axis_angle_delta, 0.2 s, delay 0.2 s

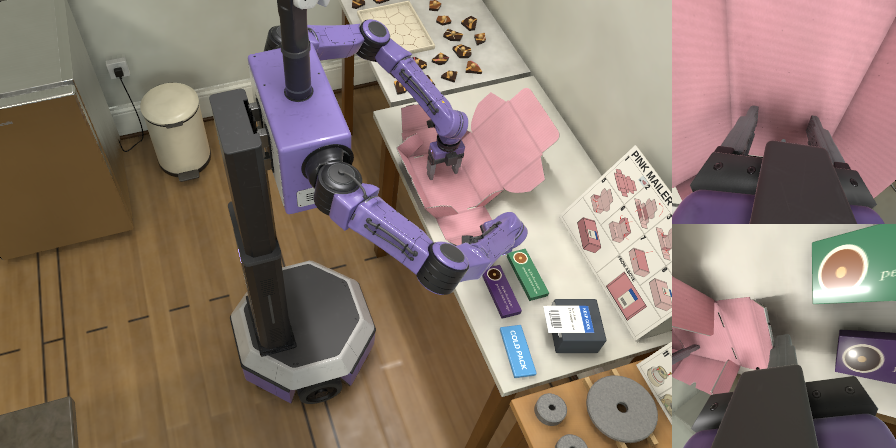R 497 -260 35, 7 41 -91, 5 -91 -41, 0. L 487 38 15, 0 0 -100, -100 0 0, 71. Base. Camera -203 -1156 1626, 16 56 -82, 96 -29 -1

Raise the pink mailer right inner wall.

right position: 0.7 1.1 1.5; rotation: 0.96 -0.26 0.05 11.2; gripper: 0.0
left position: 0.0 0.1 -1.2; rotation: -0.18 0.98 0.11 0.4; gripper: 7.1
base: 0.0 0.0 0.0
